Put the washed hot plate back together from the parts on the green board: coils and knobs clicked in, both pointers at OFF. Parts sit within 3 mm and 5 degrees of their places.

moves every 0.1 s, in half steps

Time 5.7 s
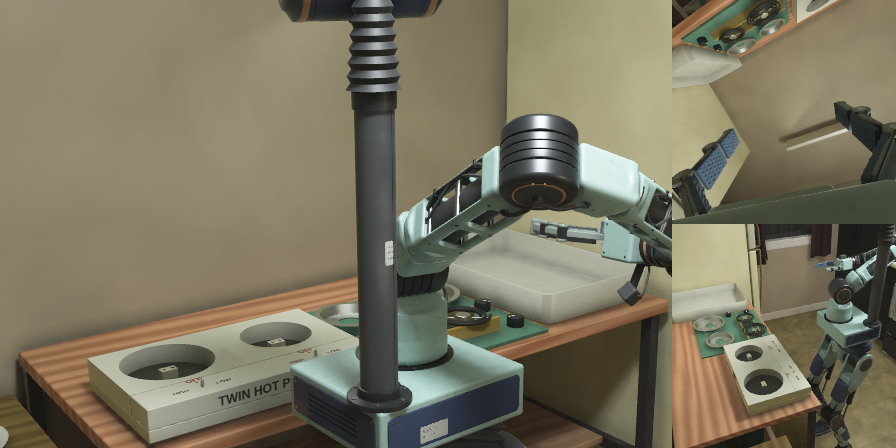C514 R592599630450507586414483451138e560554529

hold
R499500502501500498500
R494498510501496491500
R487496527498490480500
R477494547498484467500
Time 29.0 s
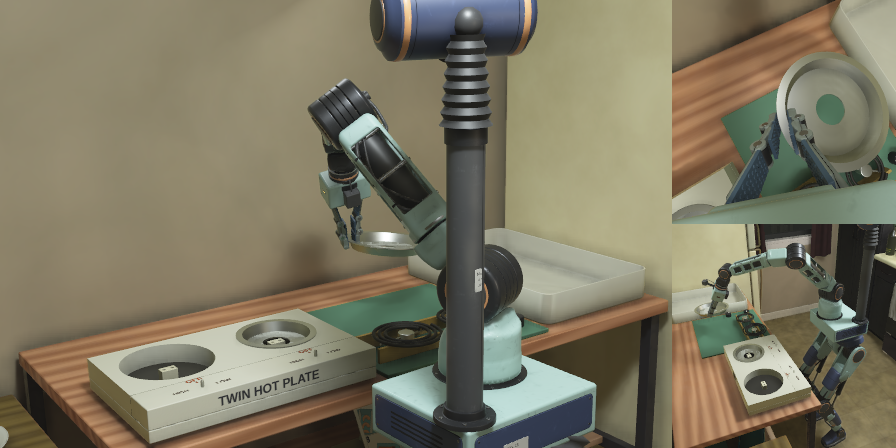C514 R500639764504589546593479531013e502553647

R428496417498488499500
R426494416500488500500e489478427
R429494415500488500500e490482430
R428496417498488499500e495484433
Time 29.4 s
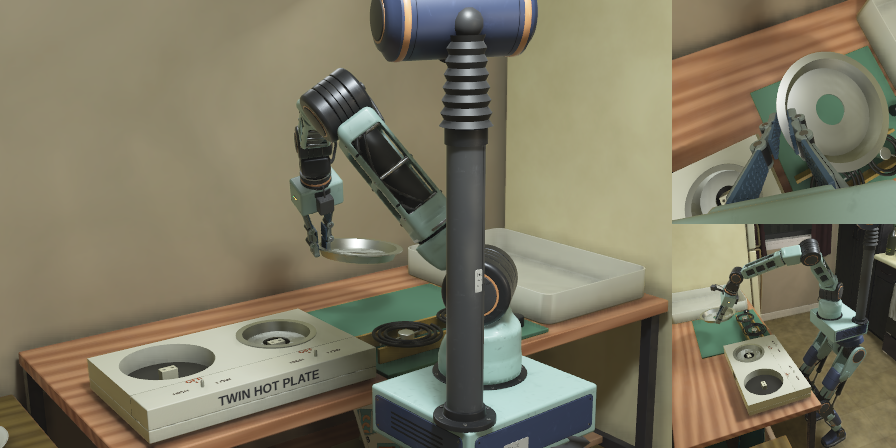C514 R484638745500588547590479539013e500547631

R430496418498488499500e498486436
R430496418498488499500e498488439
R427496414500488500500e499490437
R428498417500488500500e499494442
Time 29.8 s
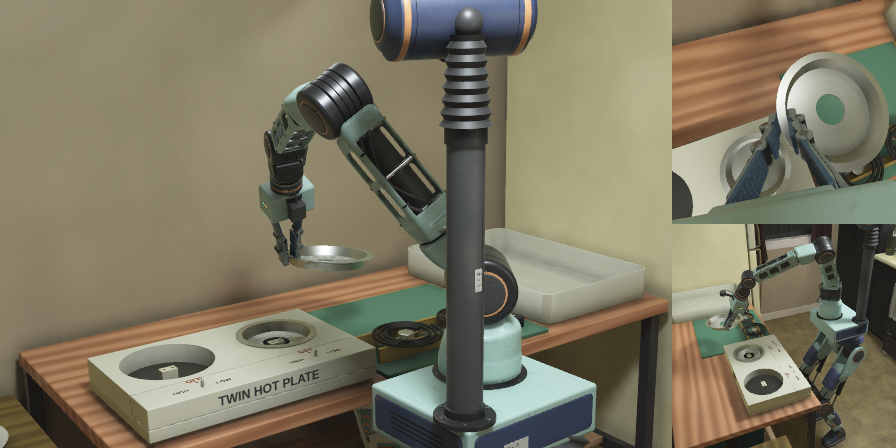C514 R469637727496589546586479547013e499544617

R426498416498486499500e500498444
R428498417498488499500e500500447
R426500416500488500500e500502447
R428500417500488500500e498504451
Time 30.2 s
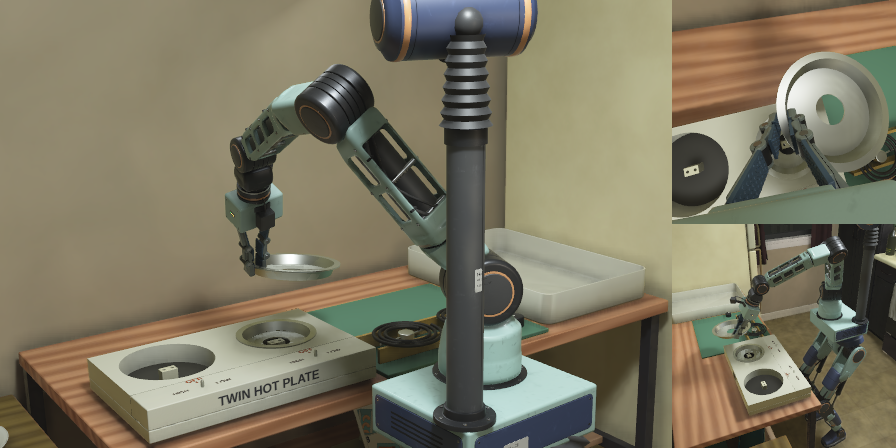C514 R453636708492589546581479555013e499544604

R430502418500488500500e499506453
R428502417500486500500e498508455
R427500414500486500500e497510457
R427498414497488501500e496512459
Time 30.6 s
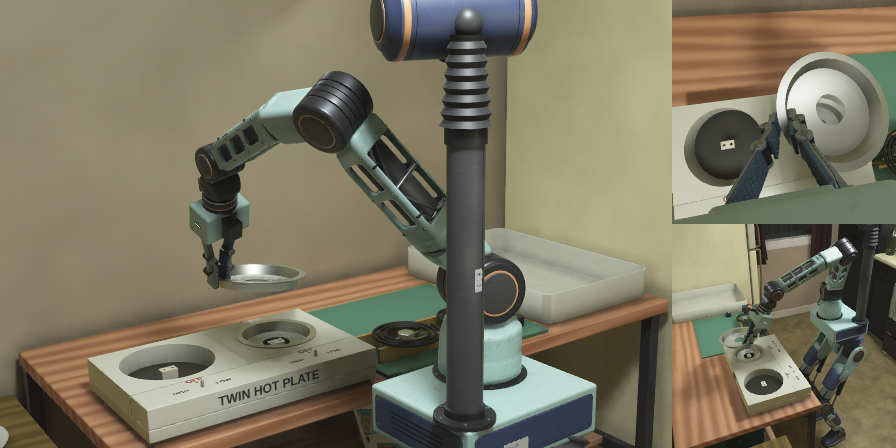C514 R438636690488589545575479563013e499546594

R430500418498488499500
R426502416500486500500
R424502415500486500500
R430500418500488500500
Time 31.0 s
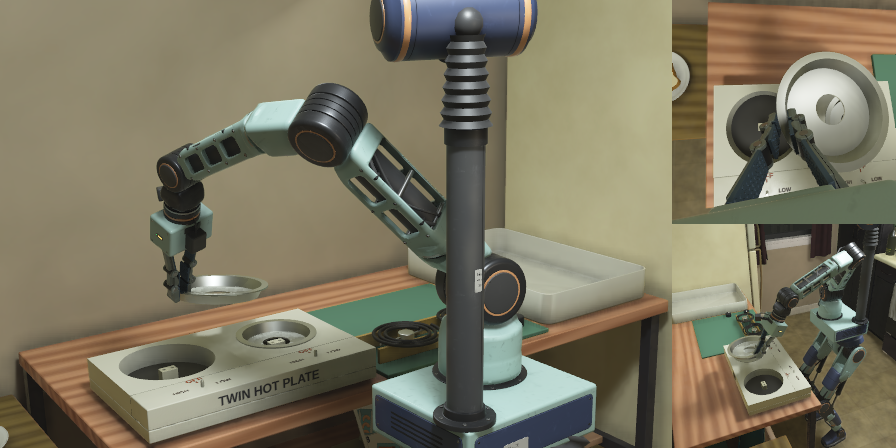C514 R422637672484589543569479569013e497550587

R430502418499488502500
R433506420499488502500e486524471
R449516441500490500500
R466526462500494500500
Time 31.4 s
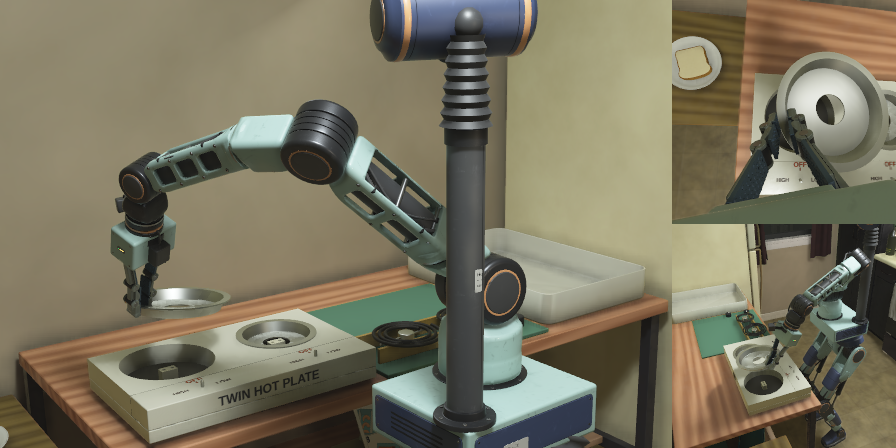C514 R408638655480589541563479575013e494555581

R484518484
R496504495
hold
hold
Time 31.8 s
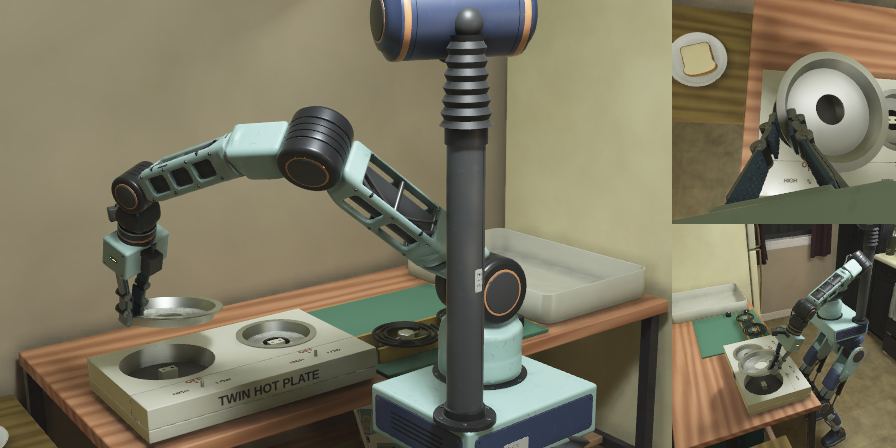C514 R406641653480589541562480576013e493556580

R498524499499500502500
R496546495496500502500
R493556492495500504500
R494558490495500504500
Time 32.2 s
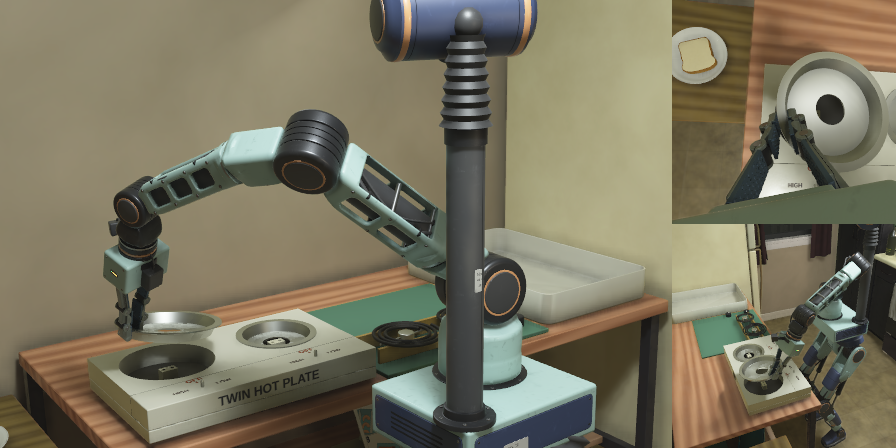C514 R405649652478589539563482576013e491558581

R494558490495500504500
R496554495494500506500
R497544498486500513500
R497532501478500518500
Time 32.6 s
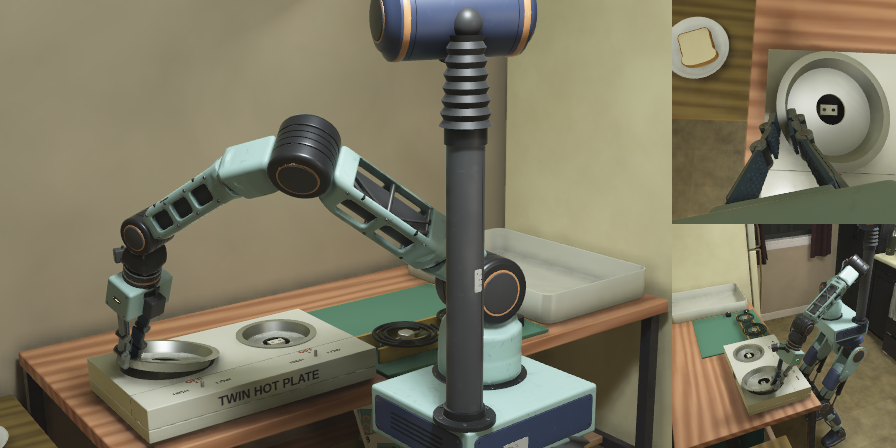C514 R404660651473590534564490576014e489559584

R497526501472498521500e509464572
R496522502472500521500e512464579
R497512501480502514500
hold
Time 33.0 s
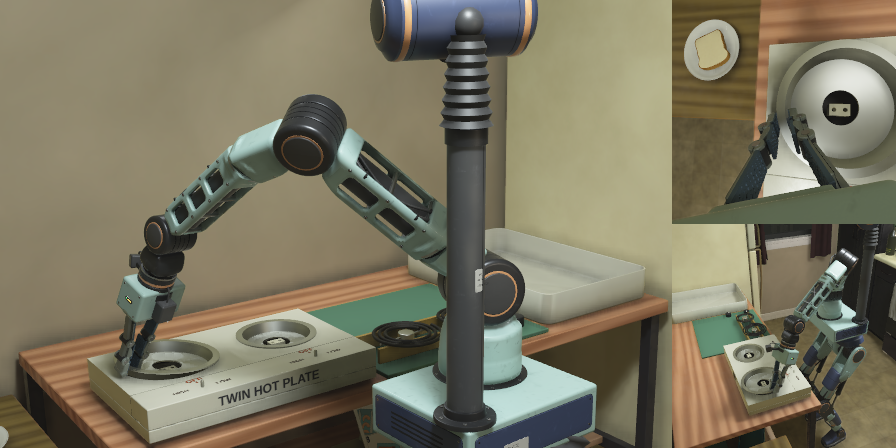C514 R404664652463590522564507577017e491554595

hold
R500500500500500500500
hold
hold
